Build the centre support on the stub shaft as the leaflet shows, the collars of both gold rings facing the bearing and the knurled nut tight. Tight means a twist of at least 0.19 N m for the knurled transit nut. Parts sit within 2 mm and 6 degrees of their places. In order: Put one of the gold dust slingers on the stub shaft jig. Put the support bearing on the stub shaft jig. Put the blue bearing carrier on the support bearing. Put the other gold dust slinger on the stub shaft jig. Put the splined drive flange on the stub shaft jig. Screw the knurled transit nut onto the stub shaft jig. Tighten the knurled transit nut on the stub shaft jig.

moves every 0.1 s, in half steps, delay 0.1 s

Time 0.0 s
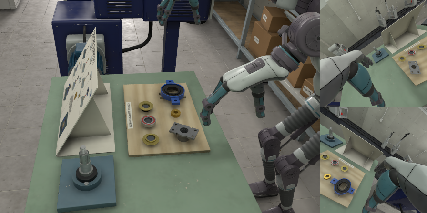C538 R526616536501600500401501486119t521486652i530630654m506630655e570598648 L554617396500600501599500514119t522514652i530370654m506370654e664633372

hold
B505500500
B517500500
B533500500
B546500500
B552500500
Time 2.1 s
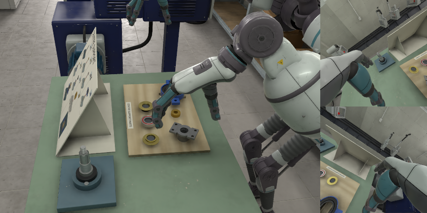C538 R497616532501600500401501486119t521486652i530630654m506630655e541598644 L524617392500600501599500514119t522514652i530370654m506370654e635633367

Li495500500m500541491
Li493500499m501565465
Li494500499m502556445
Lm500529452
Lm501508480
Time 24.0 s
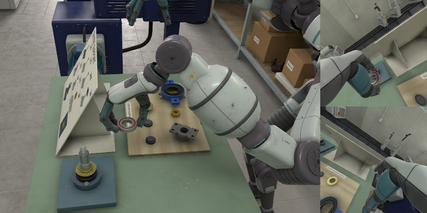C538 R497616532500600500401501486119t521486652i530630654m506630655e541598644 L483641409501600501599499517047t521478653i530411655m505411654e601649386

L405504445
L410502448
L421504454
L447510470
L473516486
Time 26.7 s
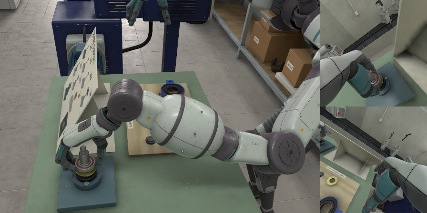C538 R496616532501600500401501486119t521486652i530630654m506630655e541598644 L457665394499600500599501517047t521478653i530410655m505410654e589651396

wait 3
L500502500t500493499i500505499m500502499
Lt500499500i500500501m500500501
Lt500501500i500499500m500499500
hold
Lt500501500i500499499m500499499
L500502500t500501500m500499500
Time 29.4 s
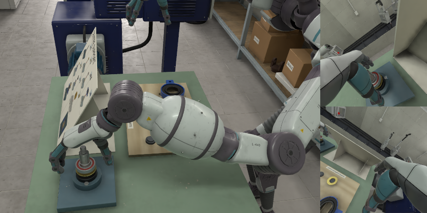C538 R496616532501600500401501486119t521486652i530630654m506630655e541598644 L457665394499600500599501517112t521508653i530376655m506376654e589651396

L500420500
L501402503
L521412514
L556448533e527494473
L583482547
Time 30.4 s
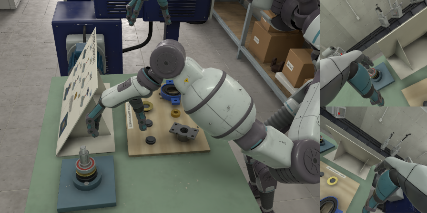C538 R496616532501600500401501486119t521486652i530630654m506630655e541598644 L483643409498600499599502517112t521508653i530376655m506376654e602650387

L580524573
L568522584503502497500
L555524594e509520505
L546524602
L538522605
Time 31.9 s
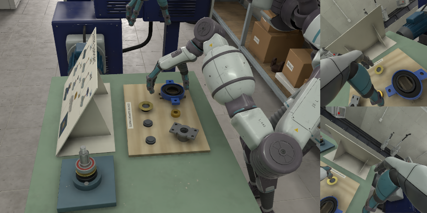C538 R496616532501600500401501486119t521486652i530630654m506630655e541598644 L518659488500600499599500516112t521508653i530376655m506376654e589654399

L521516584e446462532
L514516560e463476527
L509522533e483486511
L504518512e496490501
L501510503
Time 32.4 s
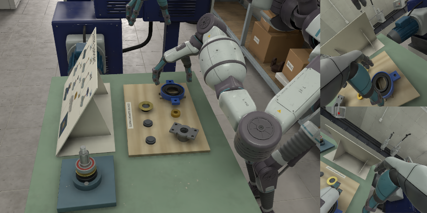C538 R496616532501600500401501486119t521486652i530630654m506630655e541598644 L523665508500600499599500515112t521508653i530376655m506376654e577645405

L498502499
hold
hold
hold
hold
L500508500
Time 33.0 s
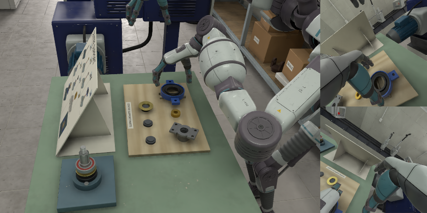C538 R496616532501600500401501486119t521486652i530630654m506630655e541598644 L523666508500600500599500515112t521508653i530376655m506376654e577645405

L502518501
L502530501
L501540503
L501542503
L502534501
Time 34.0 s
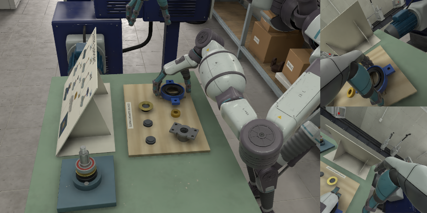C538 R496616532501600500401501486119t521486652i530630654m506630655e541598644 L523678509500600500599500515112t521508653i530376655m506376654e580651404

hold
Lt500498500i500502500m500502500
Lt500494500i500505500m500506500
Lt500491500i500508500m500509500
Lt500490500i500509500m500510500
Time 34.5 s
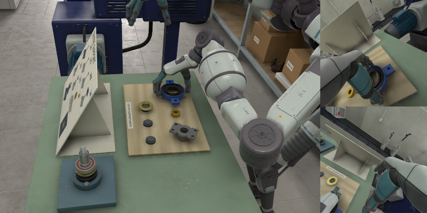C538 R496616532501600500401501486119t521486652i530630654m506630655e541598644 L523678509500600500599500515103t521503653i530381655m506380654e580651404

Lt500494500i500510500m500505500
Lt500499500i500501500m500500501
Lt500491501i500503501m500502500
Lt500483501i499508501m500505500
Lt501478501i499512501m500507500
Lt501480501
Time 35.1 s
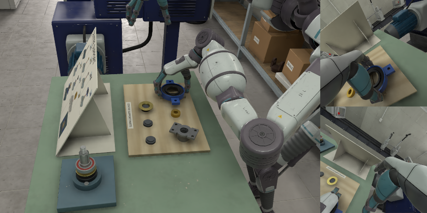C538 R496616532501600500401501486119t521486652i530630654m506630655e541598644 L523678509500600500599500515092t521498653i530385655m506385655e580651404

Lt501480500i500513500m500507499
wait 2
L498488499
L500474500
L500456500
L498442493
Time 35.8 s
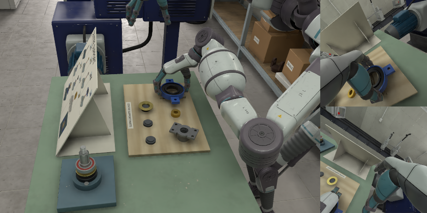C538 R496616532501600500401501486119t521486652i530630654m506630655e541598644 L523676508500600500599500515092t522498653i530386654m506386654e580650404

L490438464e505462474
L481444429501498498500e529458449
L474456406501498498500e549462435
L472466396e561466433
L470470394e565470436
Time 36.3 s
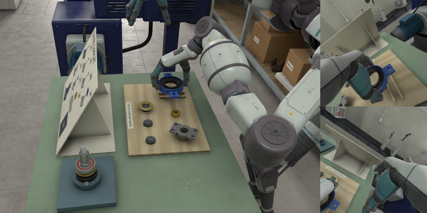C538 R496616532501600500401501486119t521486652i530630654m506630655e541598644 L519663496501600500599499515092t522498653i530386654m506386654e584641396

L470470395e565470443
L471470398e561470448
L471470398e559470453
L470472395500498500500e557472459
L470470395e553472464
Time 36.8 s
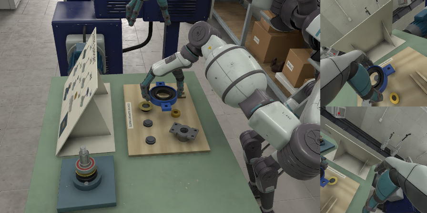C538 R496616532501600500401501486119t521486652i530630654m506630655e541599644 L511655467501600500599499515092t522498653i530386654m506386654e601633381

L472472396e549476469
L472472396t499479500e546478474
L472470396499498502500e540478478
L472470396e537480479
L471470398e529482485
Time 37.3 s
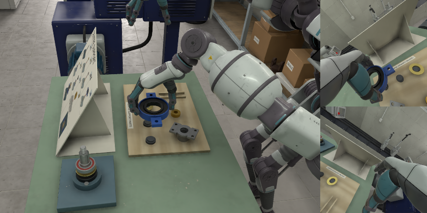C538 R496616532501600500401501486119t521486652i530630654m506630655e541598644 L503648439501600501599499516092t521498653i530386654m506386654e614627373

L467468397e521482489
L465472398498498499500e511484493
L459474402e501488498
L444476414t502480501
L428482427
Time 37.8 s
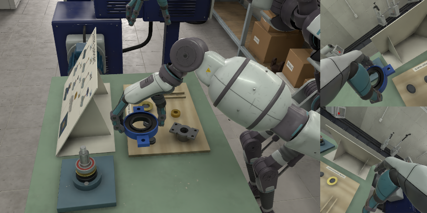C538 R496616532501600500401501486119t521486652i530630654m506630655e541598644 L494641411501600501599499517092t520498653i530386654m506386654e619622370

L411490451
L399496468
L394498476e416496544
L400502477e420490545
L422508480e441496538
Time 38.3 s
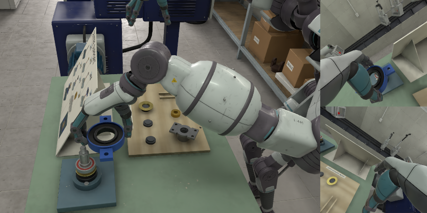C538 R496616532501600500401501486119t521486652i530630654m506630655e541598644 L470640397502600502599498516092t521498653i530386654m506386654e601622379

L448518490e465502526
L476534496
L494544500497500503500
L501542503
L501530504
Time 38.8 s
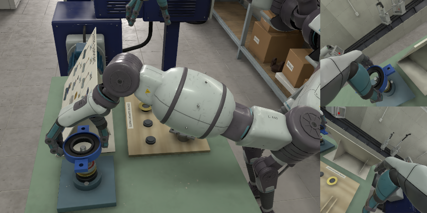C538 R496616532501600500401501486119t521486652i530630654m506630655e541598644 L457648394501600501599499517092t521498653i530386654m506386654e592624385

L501514504
L501502503
hold
L502496501
hold
hold
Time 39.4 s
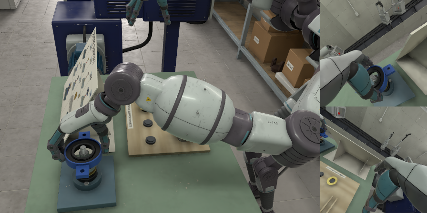C538 R496616532501600500401501486119t521486652i530630654m506630655e541598644 L457653394500600500599500517092t521498653i530386654m506386654e593626385

hold
hold
hold
L501494503
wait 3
L501504503
L501514503
L501528503
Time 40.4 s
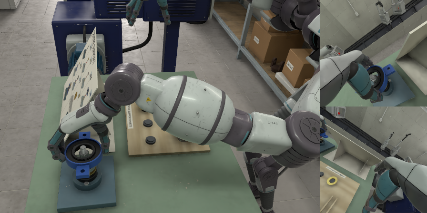C538 R496616532501600500401501486119t521486652i530630654m506630655e541598644 L457654394500600500599500517092t521498653i530386654m506386654e593627385

L501534503
L502532501
L500522500
L502516501
L502516501
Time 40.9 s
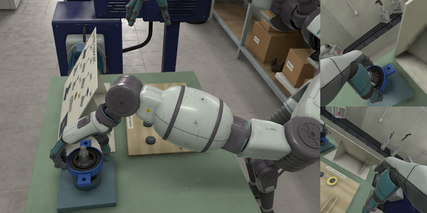C538 R496616532501600500401501486119t521486652i530630654m506630655e541598644 L457662394500600500599500517092t521498653i530386654m506386654e594630385

L502514501
L502510501
L500504500t500480500i499513501m501507500
hold
hold
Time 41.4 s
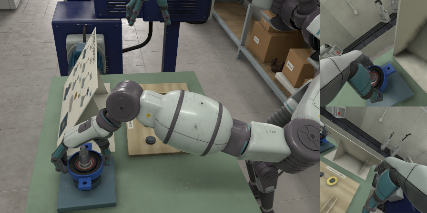C538 R496616532501600500401501486119t521486652i530630654m506630655e541598644 L457665394500600500599500517092t521498653i530386654m506386654e595632385

hold
L502502501t500485501i499510501m500506500
Lt500495500i500503500m500502500
Lt500501500i500499500m500499500
L500502500
Lt500501500m500499500
Li500499500
Lt500503500i500497500m500497500
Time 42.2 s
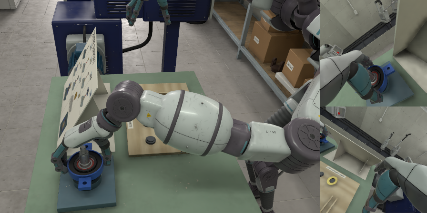C538 R496616532501600500401501486119t521486652i530630654m506630655e541598644 L458665395500600500599500517097t521500653i530383654m506383654e595632385

Lt500507500i500493500m500493500
Lt500508500i500493500m500493500
Lt500505500
Li499500500
Li500501500
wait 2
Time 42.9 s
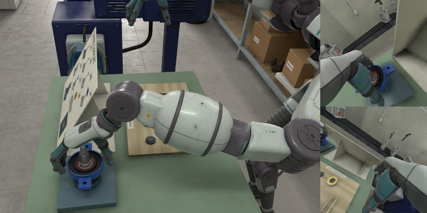C538 R496616532501600500401501486119t521486652i530630654m506630655e541598644 L458665395500600500599500517113t521509653i530376654m506376654e595632385

L500498500
L500490500
L500478500e499484497
L500456500
L500434500
L500414500
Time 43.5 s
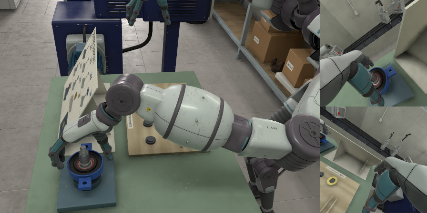C538 R496616532501600500401501486119t521486652i530630654m506630655e541598644 L458658394500600500599500517113t521509653i530376654m506376654e594629384

L505406504
L534428525500498500500
L563462548e541490470
L581486557e556498463
L587494559503500499500e557502465
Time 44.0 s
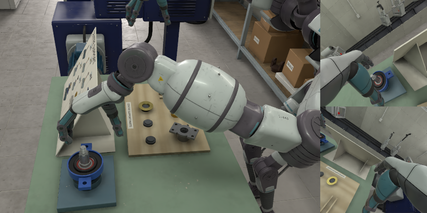C538 R496616532501600500401501486119t521486652i530630654m506630655e541598644 L467641402500600499598500518113t521509653i530376654m506376654e596623382

L588496562507502498500e558504468
L586494563511502500500e557504472
L582496566513500500500e554500475
L579498571513500500500
L566510581511500500500
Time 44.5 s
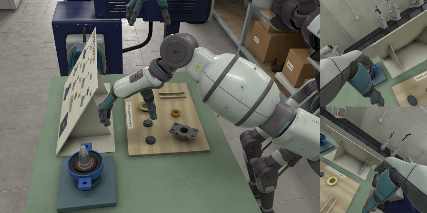C538 R496616532501600500401501486119t521486652i530630654m506630655e541598644 L489639419498600505598501517113t521509653i530376654m506376654e612624373

L551522589511500500500
L534538595510502497500
L520544597509502499500e481522512
L509548599509500499500e470528519
L502548594506500500500e464530523
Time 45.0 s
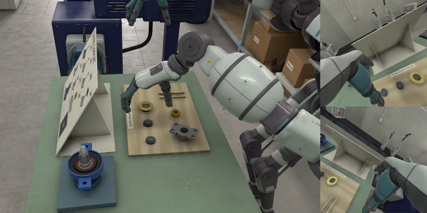C538 R496616532501600500401501486119t521486652i530630654m506630655e541598644 L500647444497599513599500517113t521509653i530376654m506376654e615628373

L498550595506502500500e460534528
L496554594506502500500e457538531
L496552594506500502500e455540535
L495552590506500502500e457540538
L495546579e464536536
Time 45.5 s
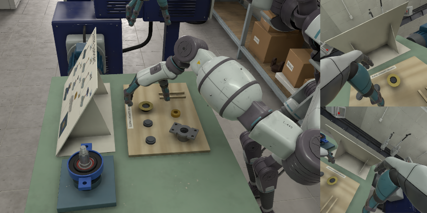C538 R496616532501600500401501486119t521486652i530630654m506630655e541599644 L499661469497598518599500517113t521509653i530376654m506376654e604638381

L498540563504500501500e472530530
L499532538
L500528517
L501516504
L500506500
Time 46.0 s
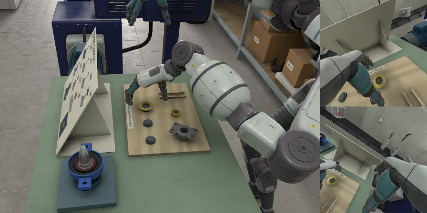C538 R496616532501600500401501486119t521486652i530630654m506630655e541598644 L498670481496598520599500517113t521509653i530376654m506376654e597645387

hold
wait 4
L501502498
hold
hold
hold
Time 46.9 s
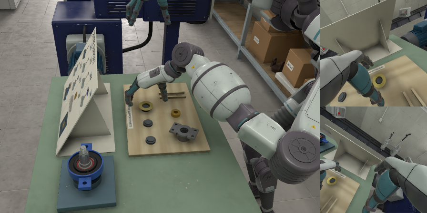C538 R496616532501600500401501486119t521486652i530630654m506630655e541598644 L498671481496598520599500517113t521509653i530376654m506376654e598645387

Li499500500m500501500
Lt500501500i497498500m500518498
Lt500503499i494496499m500546483
Lt500504499i493496499m502561456
Lt500504499i495497499m503545444
Lm502520461
hold
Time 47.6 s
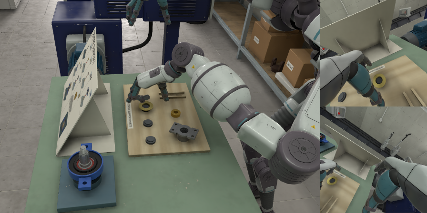C538 R496616532501600500401501486119t521486652i530630654m506630655e541598644 L498671481496598520599500517087t521513652i522371653m508441610e598645387

Lm500501496
hold
Lt500497501i499503501
L497502501t500494502i499507502
L497504503t500491501i500509501
L497508503t500489501i500510501
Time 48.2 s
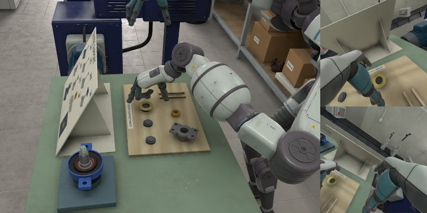C538 R496616532501600500401501486119t521486652i530630654m506630655e541598644 L498671481496598520599500517081t521511653i521374654m508446593e598645387

L497512503t500489500i500509500
L496514505t500490500i500510500
L495516507t500491500i500510500
L494518506t500491499i500510496
L494520506500502500500t500491495
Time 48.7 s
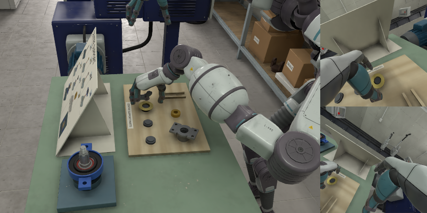C538 R496616532501600500401501486119t521486652i530630654m506630655e541598644 L497674482496598520599500517055t521494654i521392655m508446593e597647388

L497518503i500503496
L499518502500500500500t500498497i500502496
L500516500t500499500i500501500
L502514501t500496504i500505500m500500497
L500512500t500501501i500500499m500500499
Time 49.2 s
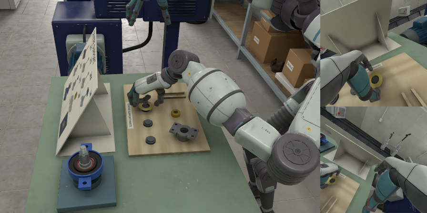C538 R496616532501600500401501486119t521486652i530630654m506630655e541598644 L496679483497598520599500517042t522485649i521400649m508446593e597650389

L500512500t500500499i501500500
L500510500t500497500i500503499m500500499
L500508500t500502500i500499499m500500501
L500506500t500500498i499498500
Lt500498500i500501500m501500500
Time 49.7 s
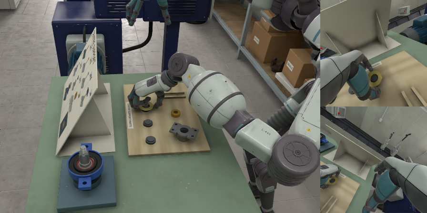C538 R496616532501600500401501486119t521486652i530630654m506630655e541598644 L496681483497598521599500517039t522483651i522403648m508446592e598651389

Lt501494501i501507500m500501496
Lt499501497i500499499m500500501
Lt499503496m500500502
Lt497503496
L500504500t501498494i501501495
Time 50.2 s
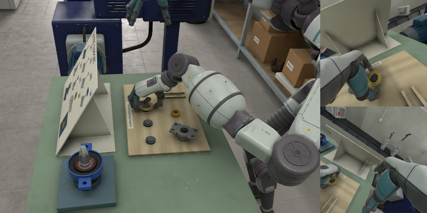C538 R496616532501600500401501486119t521486652i530630654m506630655e541598644 L496682483497598521599500517040t521484648i522402648m509446593e598651390

L500504500t503493489i502506489
L500504500
L500504500t502495492i501504493
Lt500499502i500501502m500500499
Lt500498504i500502504m500500497
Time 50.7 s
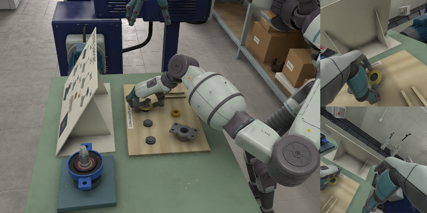C538 R496616532501600500401501486119t521486652i530630654m506630655e541598644 L496683483497598520599500517032t523478635i524406637m509446593e598652390

Lm500501496
L500502500t501496498i501504497m500500496
L500502500t501495497i501505496m500500496
Lm500500496
L499500502t500497499i500503499m500500496
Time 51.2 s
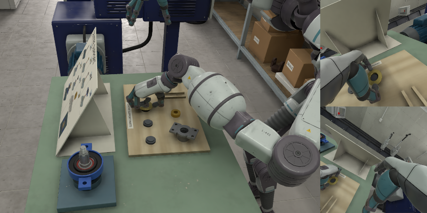C538 R496616532501600500401501486119t521486652i530630654m506630655e541598644 L496683483497598520599500517031t524477637i524407638m509446588e598651389

L499498502
L500498500
hold
Lm500500501
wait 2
L500500500t500497499
L500498500
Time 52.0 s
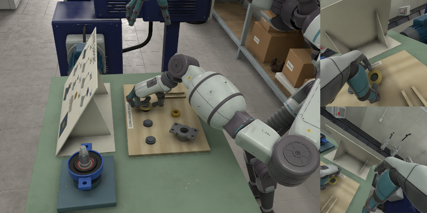C538 R496616532501600500401501486119t521486652i530630654m506630655e541598644 L496682483497598520599500517030t523477636i524408637m509446585e598651389

L500496500e497492497
L499494502
L499486502
L500474500t501497500i501503499m500499499
L500460500t501496499m500499498
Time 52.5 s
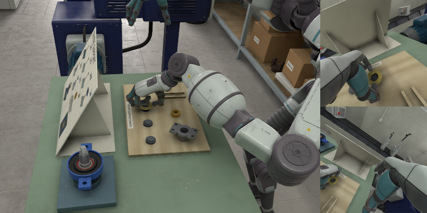C538 R496616532501600500401501486119t521486652i530630654m506630655e541599644 L496681483497598520599500517029t523476636i524408637m509446585e598650389

L499448496i501504498m500499497
L502438471t500495499i500505499m500500497
L505434440m500500497e525456466
L506440417i500505499e542452455
L507446405i501505498m500499498e552458455
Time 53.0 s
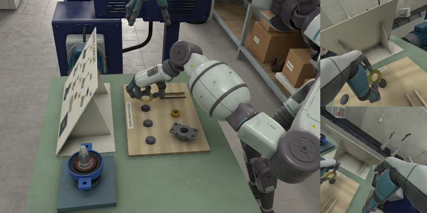C538 R496616532501600500401501486119t521486652i530630654m506630655e541599644 L497667477496598520599500517029t523476636i524408637m509445581e599643385

L508454401501500498500e555462458
L506452402e555462460
L505454404e551464465
L501454403e549464469
L496456401e542470477
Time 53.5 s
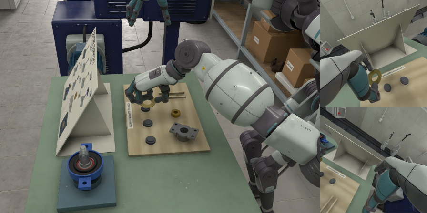C538 R496616532501600500401501486119t521486652i530630654m506630655e541599644 L499653451497598520599500516029t523476636i524409637m509444579e613633374

L487460400e531478484
L476468402e516484491
L460474405e501486496
L441484415500498500500e478492507
L427496425498498499500e458500517
